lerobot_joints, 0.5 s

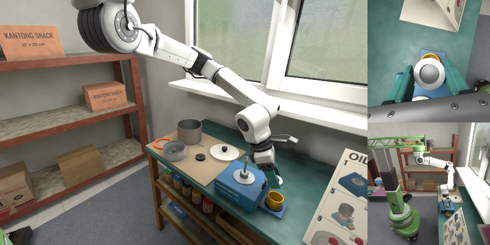R joints -8 75 116 104 -50 -48 140, 622 -365 132, 14 -43 -89, -96 -29 -1, 53. Torso joints 524. Base. Camera 91 -445 562, 66 61 -43, 67 -74 -2
{"j1.pos": -7.8, "j2.pos": 75.0, "j3.pos": 115.6, "j4.pos": 103.8, "j5.pos": -49.7, "j6.pos": -47.7, "j7.pos": 140.0, "grip.pos": 56, "t1.pos": 524.2, "forward.pos": 0.0, "left.pos": 0.0, "turn_left.pos": 0.0}

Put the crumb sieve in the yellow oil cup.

{"j1.pos": -3.4, "j2.pos": 72.4, "j3.pos": 118.8, "j4.pos": 93.2, "j5.pos": -53.4, "j6.pos": -39.9, "j7.pos": 149.1, "grip.pos": 52, "t1.pos": 524.2, "forward.pos": 0.0, "left.pos": 0.1, "turn_left.pos": 0.0}
